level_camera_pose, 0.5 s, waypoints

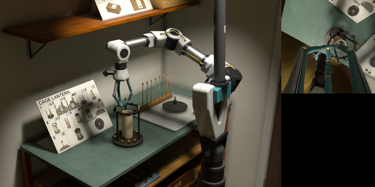R -99 859 1908, 1 100 1, 61 -1 79, 6, tips 0 -10 199, 9 5 199, -7 5 199. Base. Camera 1108, 0 38 92, 100 0 0
R475715727501600501561499579006t500500500i500500500m500500500 B500500500

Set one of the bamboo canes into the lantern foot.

R475723727501600501561499579004t500513495i482488492m517490492
